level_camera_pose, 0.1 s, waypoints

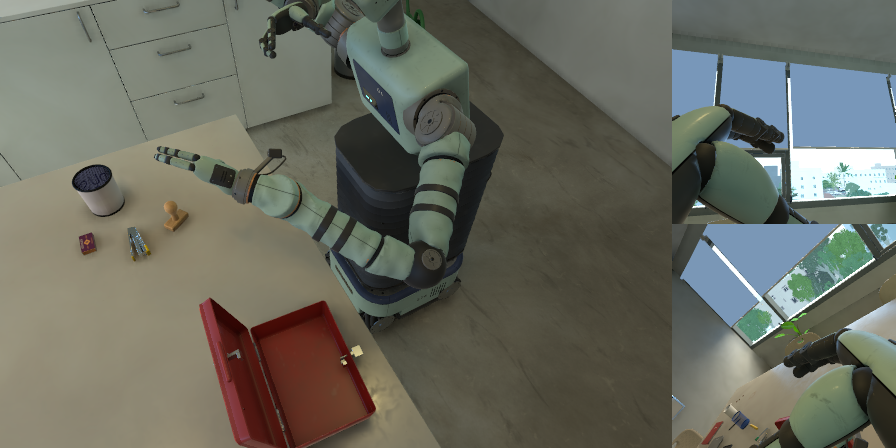R -63 402 715, 43 3 -90, -90 2 -43, 81, tips 13 -10 103, 18 89 104, 3 90 105. L -283 583 617, -79 27 55, 54 74 40, 81, tips 13 10 103, 18 -89 104, 3 -90 105. Camera 907, 0 78 62, 100 0 0
R484600429543503410410502457081t500500500i500500500m500500500 L429646404421527555554574540081t500500500i500500500m500500500

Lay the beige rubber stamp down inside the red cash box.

R484600429544502410410502457081 L421657408425539553566542562081
